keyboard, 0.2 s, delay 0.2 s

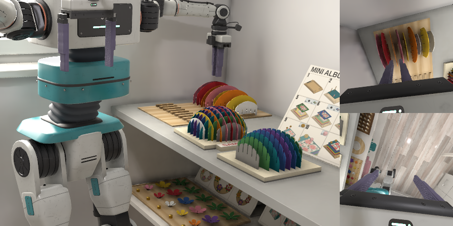R -200 247 1435, 0 100 0, -72 0 -69, 128. L 217 423 2366, 0 100 -1, 41 -1 -91, 21. Base. Camera 573, 1 25 97, 100 -4 0

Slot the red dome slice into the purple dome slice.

L> d2 f1 w10 q1
